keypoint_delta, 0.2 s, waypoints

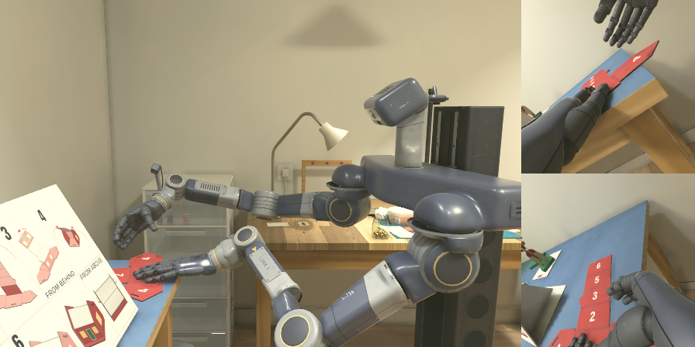R -336 333 1081, 22 34 -92, -95 29 -12, 86, tips 15 -4 125, 21 96 126, 4 98 125, -12 97 122, -28 99 105. L -218 466 988, -44 90 -4, 89 44 8, 31, tips 56 -104 74, 27 -145 96, 5 -155 101, -17 -146 96, -39 -122 86. Base. Camera 1231, 0 15 99, 100 0 0

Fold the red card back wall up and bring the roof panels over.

R501503500492502498506498500t500506499i500496500m500495500r500495500l500496502 L522505495501499503508505507t500500500i500501501m499503502r500502502l499499498 B500500500
